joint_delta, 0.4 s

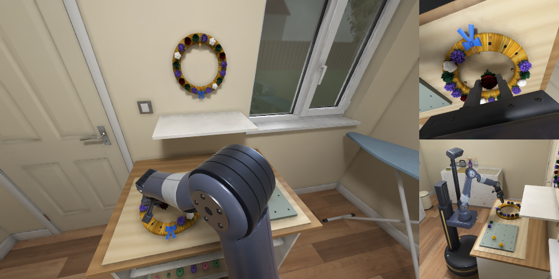R joints -40 26 93 -17 47 50, 449 267 139, 34 0 -94, 0 100 0, 35. Torso joints 420. Base. Head -10 30. Camera 30 138 691, 85 -15 -50, -17 -98 0

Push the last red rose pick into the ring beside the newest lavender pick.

R428600370489548568465 B500500500
